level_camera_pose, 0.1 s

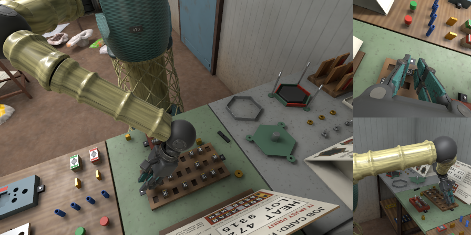R -136 618 248, -52 83 -22, -38 1 92, 19. Base. Camera 1529, -5 76 65, 100 6 0
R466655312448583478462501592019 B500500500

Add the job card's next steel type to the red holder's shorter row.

R466648313448583478461501592008
